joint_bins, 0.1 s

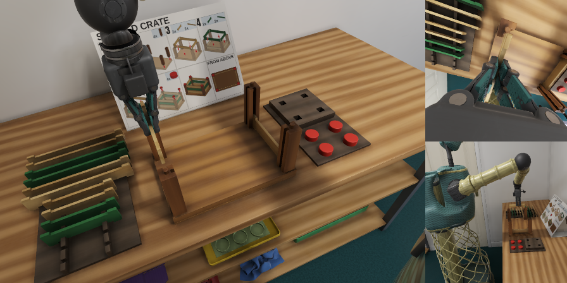R joints 112 20 57 110 103 60 -85, 646 40 1010, 0 0 -100, -26 -97 0, 6. Torso joints 754. Base. Camera 213 162 1361, 60 -37 -71, -60 -79 -9

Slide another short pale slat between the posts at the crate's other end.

127 127 127 128 126 127 129 1 128 128 128 128
